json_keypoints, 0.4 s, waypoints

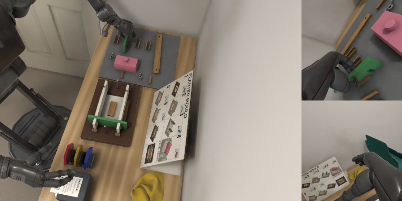R 533 -195 385, 30 82 -48, 94 -33 3, 96, tips 15 -12 123, 21 106 124, 4 106 125, -13 107 122, -28 104 102. L 307 601 73, -9 28 -95, -95 -30 0, 21, tips 15 -28 124, 24 -64 125, 6 -64 126, -9 -40 66, -21 -39 60. Base. Camera 807 -282 1151, -15 47 -87, 88 46 10
{"right": {"points": [496.3, -293.4, 442.7, 477.9, -175.7, 383.1, 587.4, -213.7, 386.8], "thumb": [15.0, -11.9, 123.1], "index": [21.1, 105.6, 124.2], "middle": [4.0, 106.2, 125.3], "ring": [-12.5, 106.7, 121.6], "little": [-28.1, 104.4, 102.2]}, "left": {"points": [317.3, 566.5, 187.2, 287.1, 594.4, 72.6, 326.2, 606.7, 72.7], "thumb": [14.9, -28.4, 124.1], "index": [23.9, -64.4, 125.4], "middle": [6.4, -64.4, 125.5], "ring": [-9.5, -40.0, 65.7], "little": [-21.0, -38.9, 59.7]}, "base": [0.0, 0.0, 0.000]}

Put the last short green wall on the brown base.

{"right": {"points": [496.5, -293.3, 442.7, 478.0, -175.6, 383.0, 587.5, -213.6, 386.8]}, "left": {"points": [317.4, 566.6, 187.3, 292.9, 596.3, 72.8, 320.6, 605.0, 72.8], "thumb": [15.0, -32.7, 124.1], "index": [24.0, -56.6, 125.4], "middle": [6.4, -57.1, 125.5], "ring": [-9.5, -39.7, 65.4], "little": [-21.3, -39.3, 59.0]}, "base": [0.0, -0.1, 0.000]}
